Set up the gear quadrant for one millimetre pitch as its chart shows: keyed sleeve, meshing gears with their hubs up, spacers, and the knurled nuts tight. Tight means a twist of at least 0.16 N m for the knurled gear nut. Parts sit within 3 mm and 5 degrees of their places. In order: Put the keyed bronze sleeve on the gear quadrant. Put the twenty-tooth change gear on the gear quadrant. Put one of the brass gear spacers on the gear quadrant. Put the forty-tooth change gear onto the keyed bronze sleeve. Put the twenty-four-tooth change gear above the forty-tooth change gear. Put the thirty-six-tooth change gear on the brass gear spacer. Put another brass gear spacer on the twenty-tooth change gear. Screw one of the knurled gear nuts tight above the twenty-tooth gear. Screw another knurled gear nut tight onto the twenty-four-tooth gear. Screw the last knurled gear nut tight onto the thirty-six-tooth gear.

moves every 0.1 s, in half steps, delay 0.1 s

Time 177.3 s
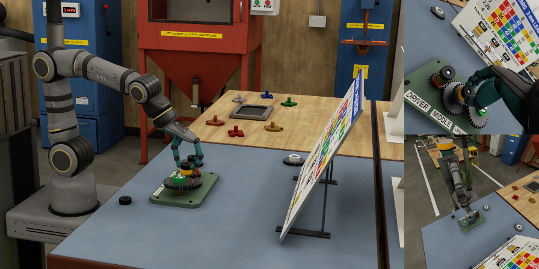C517 R492624586499600500594501466021t506523603i521555605m506558605e400569631

hold
hold
hold
hold
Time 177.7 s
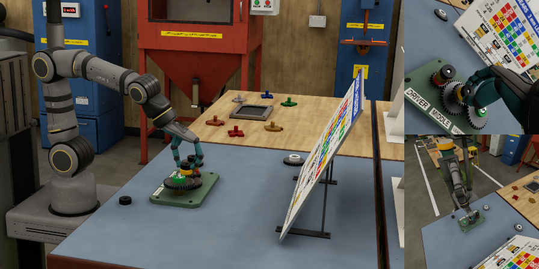C517 R492624586499600500597501476022t510523604i521556605m506558605e400569630

R502500498500504500500t510527489i497486495
R502500498500516500500
R502500498500530500500t511528489i497485495
R502500498500536500500
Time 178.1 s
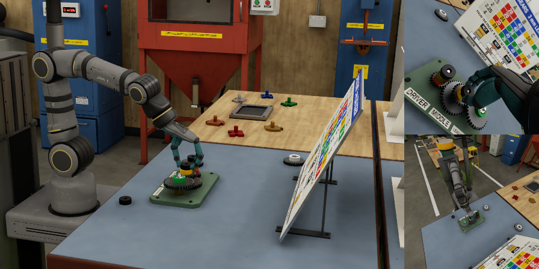C517 R492624586499600500597501474022t510523604i521556605m506557605e400569630

R500500498500538500500t511529488m499486494
R500500498500538500500
R500500498500490500500
Rt514529488
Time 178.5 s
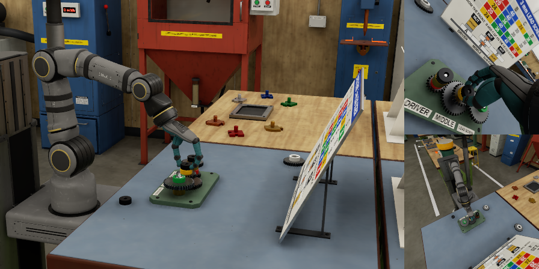C517 R492624586499600500590501456021t509523604i521555605m506558605e399569632

hold
hold
hold
Rt507515496i498492498m499493498
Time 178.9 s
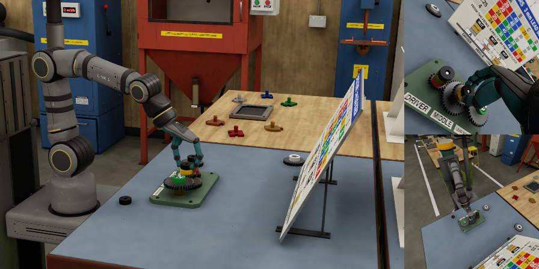C517 R492624586499600500594501467022t511522604i521555605m506558605e399569631

Rt499500500i500499500m500500501
R502498498t500499500i500501500m500501500
Rt500499500i500502500m500502500
Rt501499500i500502500
Rt501498500i500503500m500503500
Rt502492500i499508500m500507500
Rt503492500m500505500
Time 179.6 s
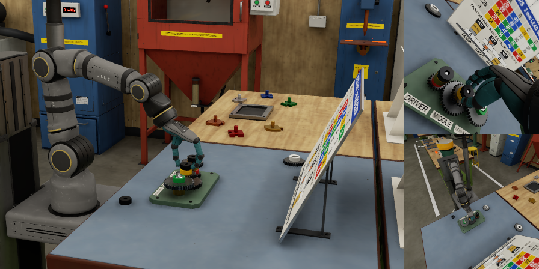C517 R492623586499600500594501466028t510519604i522558606m506560605e400569631

Rt502495500i499505500
Rt501499500i499501500
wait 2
R496486497t500498500i500503500m499502500
R493466495
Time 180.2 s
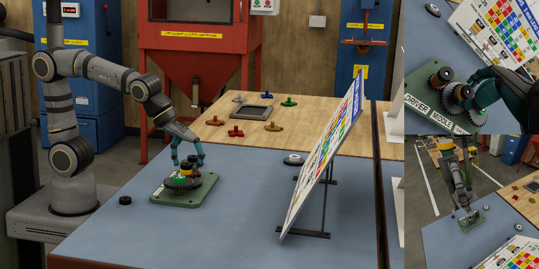C517 R492623586499600500594501466040t513513604i520565606m506565605e400569631

R469454478500498498500
R437458456500496498500m500501500
R403476431
R377496416502494500500
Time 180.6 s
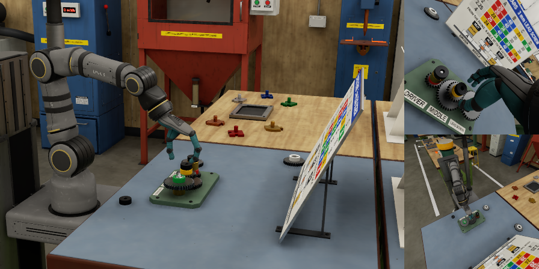C517 R488618583500600500594500467044t512511604i520568606m505567605e397569632

R366514410502492500500
R366526410500492500500
R377534418500492502500
R397540430500494502500
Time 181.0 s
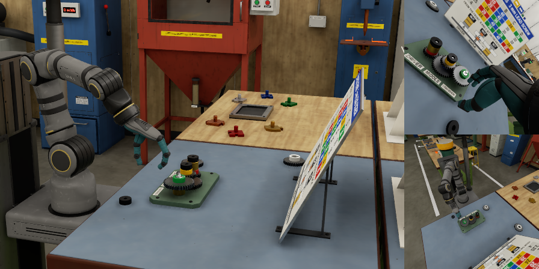C517 R468618569500600500596500470044t513511604i520568606m505567605e390571632

R422542447
R452542465
R473536481
R487528492
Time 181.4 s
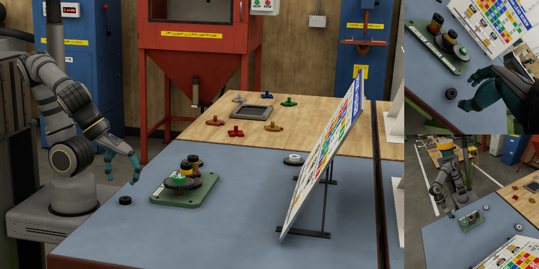C517 R454625560500600500596500473044t513511604i520568606m505567605e388572631

R497518495
hold
hold
hold
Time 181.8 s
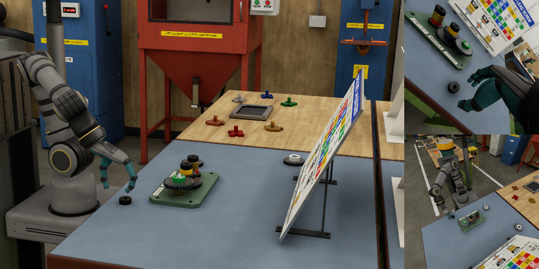C517 R452628559500600500596500473044t513511604i520568606m505567605e388572631

R500500500
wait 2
R512508512
R522520522t500503500i500497500m500497500
R524536525t500504500i499498500m500498500
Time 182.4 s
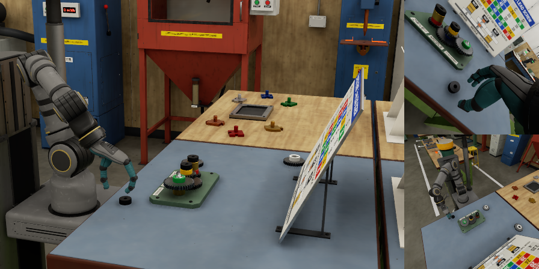C517 R452629559500600500596500473044t513511604i520568606m505567605e388572631

R520546522t500502500i500498500
R514544515t500504500i500497500m500498500
R509536508t500501500i500499500m500499500
R504524503t500500501
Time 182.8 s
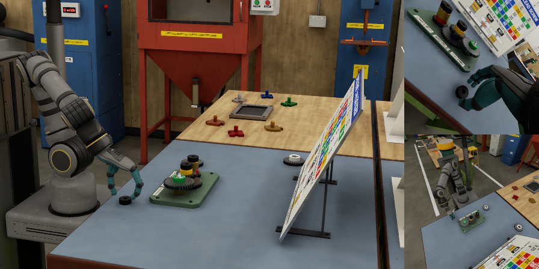C517 R456635563500600500596501473039t513514604i520565606m505565605e388572631

Rt500499500
hold
Rt500503500i500497500m500497500
R500500498t500509500i500491500m500492500
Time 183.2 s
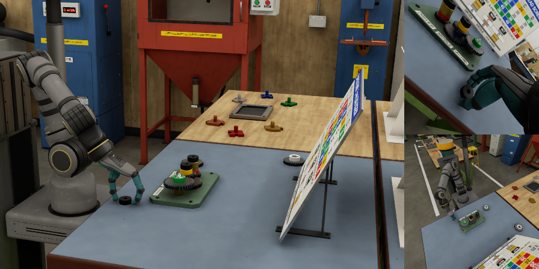C517 R456638563500600500596500473038t513514605i520565606m505564605e388572631

Rt500502500i500498500m500499500
Rt500507499i500496499m500497499
Rt500500499i500495500m500496500
Rt500499500
